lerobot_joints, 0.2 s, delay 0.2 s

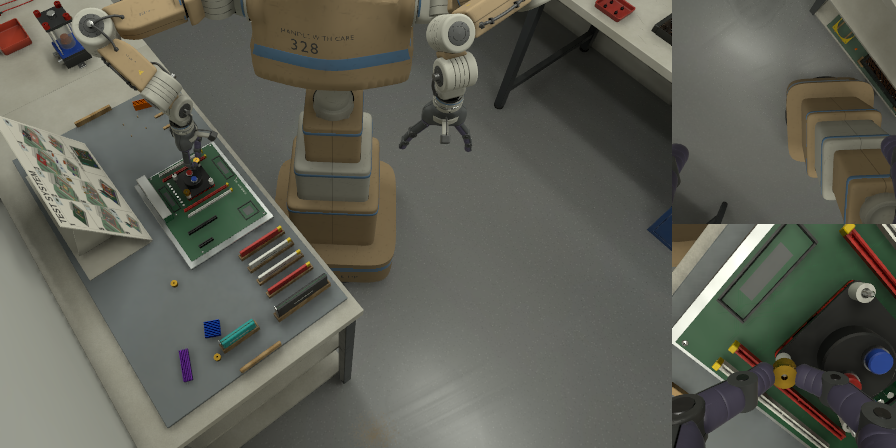R joints 89 69 -113 130 -71 -16 156, 244 -382 82, 0 -1 -100, 99 -14 1, 10, tips 0 -13 145, 0 13 146. L joints 143 28 -124 105 -73 42 -110, 369 254 360, 0 0 -100, 0 -100 0, 126, tips 0 75 146, 0 -74 147. Torso joints 557. Base. Camera 1125 69 1388, -47 -3 -88, -5 100 0
{"right_j1.pos": 88.7, "right_j2.pos": 69.3, "right_j3.pos": -112.8, "right_j4.pos": 129.8, "right_j5.pos": -71.2, "right_j6.pos": -16.5, "right_j7.pos": 156.3, "right_grip.pos": 8, "right_thumb_x.pos": 0.0, "right_thumb_y.pos": -13.2, "right_thumb_z.pos": 145.1, "right_index_x.pos": 0.0, "right_index_y.pos": 13.3, "right_index_z.pos": 145.7, "left_j1.pos": 143.0, "left_j2.pos": 27.8, "left_j3.pos": -124.2, "left_j4.pos": 105.0, "left_j5.pos": -73.0, "left_j6.pos": 41.7, "left_j7.pos": -110.5, "left_grip.pos": 100, "left_thumb_x.pos": 0.0, "left_thumb_y.pos": 74.6, "left_thumb_z.pos": 146.0, "left_index_x.pos": 0.0, "left_index_y.pos": -74.0, "left_index_z.pos": 146.6, "t1.pos": 557.2, "forward.pos": 0.0, "left.pos": 0.0, "turn_left.pos": 0.0}

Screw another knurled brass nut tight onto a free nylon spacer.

{"right_j1.pos": 88.8, "right_j2.pos": 69.5, "right_j3.pos": -112.7, "right_j4.pos": 129.8, "right_j5.pos": -71.2, "right_j6.pos": -16.3, "right_j7.pos": 156.5, "right_grip.pos": 11, "right_thumb_x.pos": 0.0, "right_thumb_y.pos": -16.6, "right_thumb_z.pos": 145.2, "right_index_x.pos": 0.0, "right_index_y.pos": 16.7, "right_index_z.pos": 145.9, "left_j1.pos": 142.9, "left_j2.pos": 27.8, "left_j3.pos": -124.2, "left_j4.pos": 105.0, "left_j5.pos": -72.9, "left_j6.pos": 41.7, "left_j7.pos": -110.5, "left_grip.pos": 100, "left_thumb_x.pos": 0.0, "left_thumb_y.pos": 74.6, "left_thumb_z.pos": 146.0, "left_index_x.pos": 0.0, "left_index_y.pos": -74.0, "left_index_z.pos": 146.6, "t1.pos": 557.3, "forward.pos": -0.1, "left.pos": -0.1, "turn_left.pos": 0.0}
